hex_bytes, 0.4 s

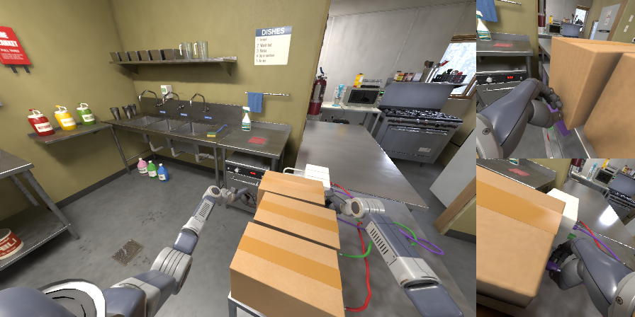R 393 572 510, -26 95 19, 44 -6 90, 11, tips 13 34 123, 25 62 125, 5 60 125, -10 43 56, -22 42 51. L 84 595 587, 70 70 -17, -40 18 -90, 6, tips 15 -35 124, 23 -54 124, 6 -59 125, -10 -40 66, -22 -39 59. Base. Camera 638, 0 49 87, 100 0 0

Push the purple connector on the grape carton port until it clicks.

77D8267D2800800800FFF8008008008008008008008008008008008008008008007A67FD7A5800800800CEA8008008008047E37FF800800800800800800800800800800800800
